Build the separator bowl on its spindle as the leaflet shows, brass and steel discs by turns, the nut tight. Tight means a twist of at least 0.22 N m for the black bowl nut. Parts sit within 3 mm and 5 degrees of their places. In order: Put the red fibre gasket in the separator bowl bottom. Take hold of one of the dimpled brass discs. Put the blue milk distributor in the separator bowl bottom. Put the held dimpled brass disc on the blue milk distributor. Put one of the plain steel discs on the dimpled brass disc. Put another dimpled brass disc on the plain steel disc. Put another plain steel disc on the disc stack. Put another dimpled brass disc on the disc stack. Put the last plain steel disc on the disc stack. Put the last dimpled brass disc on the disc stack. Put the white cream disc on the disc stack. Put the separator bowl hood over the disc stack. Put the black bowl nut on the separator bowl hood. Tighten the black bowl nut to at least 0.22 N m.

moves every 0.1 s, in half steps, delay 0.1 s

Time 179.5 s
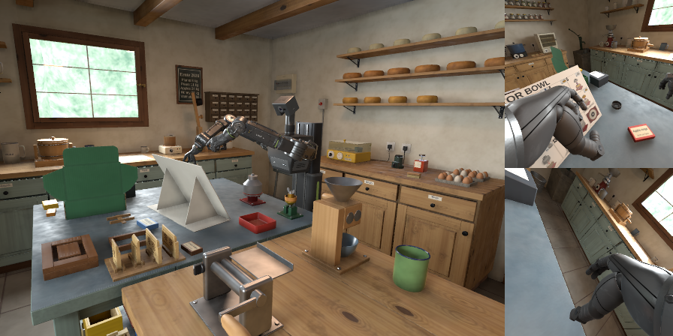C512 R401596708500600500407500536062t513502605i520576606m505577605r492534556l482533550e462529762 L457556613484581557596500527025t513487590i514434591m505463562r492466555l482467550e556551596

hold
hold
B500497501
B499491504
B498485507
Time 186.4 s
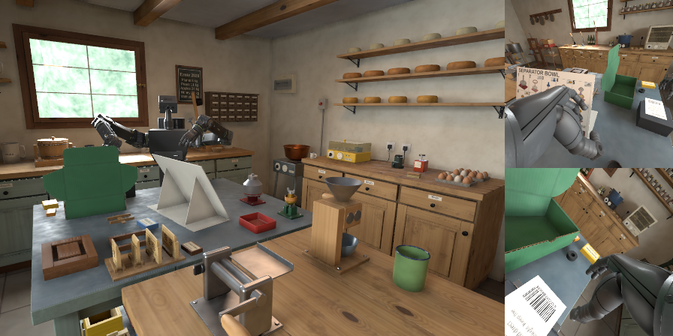C512 R295596629500600500431500428062t513502605i520576606m505577605r492534556l482533550e267529703 L404556644441581507512500599025t513487590i514434591m505463562r492466555l482467550e457551730

B514485513
B509491509
B504496504
hold
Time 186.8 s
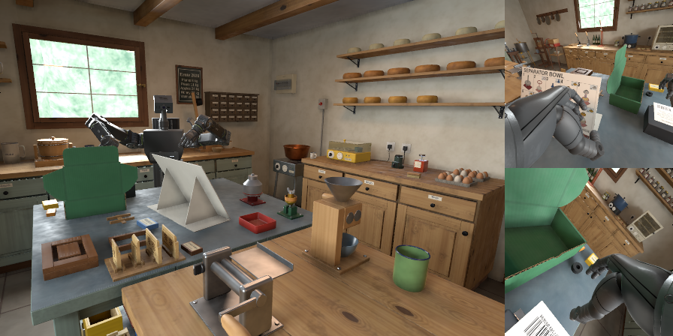C512 R297596617500600500435500424062t513502605i520576606m505577605r492534556l482533550e265529692 L405556639441581504507500600025t513487590i514434591m505463562r492466555l482467550e454551727

hold
hold
hold
R479520474t500502500i500499500m500497500e500530486
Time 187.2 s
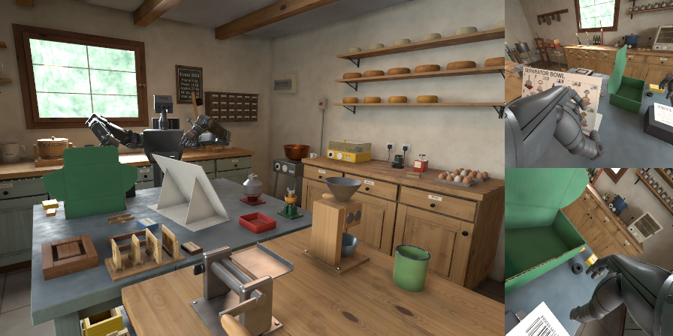C512 R297596617500600500435500424062t513502605i520576606m505577605r492534556l482533550e265529692 L405556639441581504507500600025t513487590i514434591m505463562r492466555l482467550e453551727

R460538448t500504500i500497500m500495500e497556476
R449548436t500504500m500495500e495574472
R448548438t500504500i500497500e498572474
R453542445t500503500i500499500e505560479
